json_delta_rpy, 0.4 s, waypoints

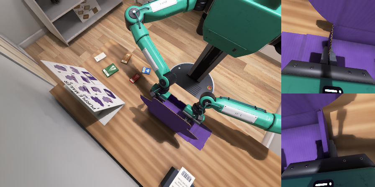R 623 -109 840, 37 0 -93, 2 -100 0, 10. L 635 111 855, 65 0 -76, 0 -100 0, 3. Base. Camera 864 -19 1628, -26 -23 -94, -65 76 -1

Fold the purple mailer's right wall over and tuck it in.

{"right": {"position": {"x": 1.5, "y": 1.3, "z": -4.0}, "rotation": {"roll": -0.1, "pitch": -2.6, "yaw": -0.5}, "grip": 0.08}, "left": {"position": {"x": 0.0, "y": 0.0, "z": -2.0}, "rotation": {"roll": 0.0, "pitch": -1.0, "yaw": -0.5}, "grip": 0.27}, "base": {"forward": 0.1, "left": 0.3, "turn_left": 0.0}}
